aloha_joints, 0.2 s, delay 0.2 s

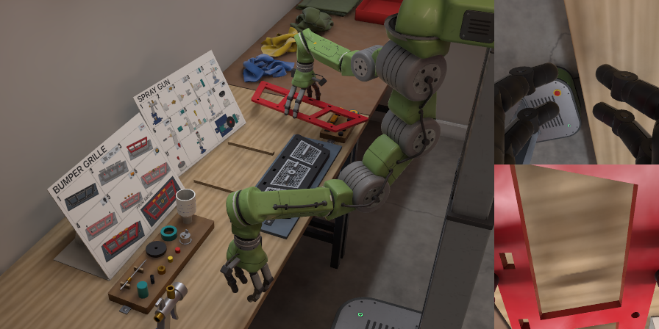R joints 32 18 29 42 146 108 38, 507 -466 80, 0 0 -100, 27 96 0, 126, tips 18 -78 144, 18 77 145, -18 77 145, -18 -78 144. L joints 47 -10 40 76 131 132 -111, 346 482 117, 0 0 -100, 96 -27 0, 29, tips 18 23 146, 18 -23 146, -18 -23 146, -18 23 146. Torso joints 834. Base. Camera -38 1429 1209, 31 -76 -58, -93 -37 0
[0.817, -0.182, 0.695, 1.318, 2.293, 2.312, -1.936, 0.23, 0.018, 0.023, 0.146, 0.018, -0.023, 0.146, -0.018, -0.023, 0.146, -0.018, 0.023, 0.146, 0.566, 0.318, 0.498, 0.742, 2.540, 1.892, 0.669, 1.00, 0.018, -0.078, 0.144, 0.018, 0.077, 0.145, -0.018, 0.077, 0.145, -0.018, -0.078, 0.144, 0.834, 0.000, 0.000, 0.000]

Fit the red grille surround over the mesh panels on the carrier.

[0.809, -0.193, 0.700, 1.328, 2.287, 2.317, -1.932, 0.23, 0.018, 0.023, 0.146, 0.018, -0.024, 0.146, -0.018, -0.024, 0.147, -0.018, 0.024, 0.147, 0.571, 0.333, 0.487, 0.730, 2.546, 1.884, 0.668, 0.99, 0.018, -0.051, 0.150, 0.018, 0.032, 0.151, -0.018, 0.029, 0.152, -0.018, -0.030, 0.151, 0.834, -0.014, 0.048, -0.056]
